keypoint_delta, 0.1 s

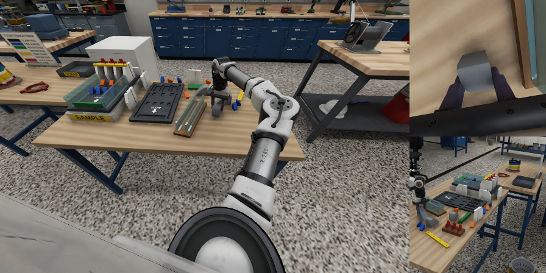R 72 459 634, 0 100 0, -93 -1 38, 44. Base. Head 17 48. Camera 513, 0 74 67, 100 0 0

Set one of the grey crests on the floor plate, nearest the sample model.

R500486500491500504509500496
